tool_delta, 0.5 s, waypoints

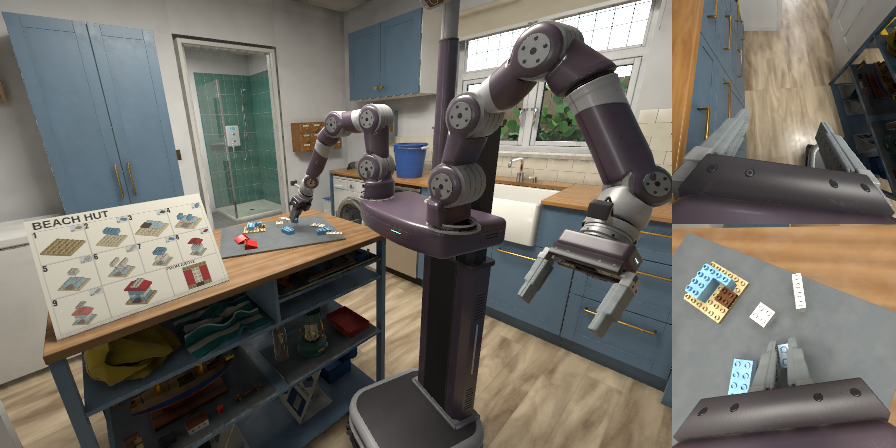R -212 405 1387, -46 83 33, 58 -1 82, 14. L 330 282 412, -60 74 -30, -41 3 91, 94. Base. Camera 464, -1 31 95, 100 4 0

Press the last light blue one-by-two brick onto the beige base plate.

R586408526539500444493 L501501500 B500500500
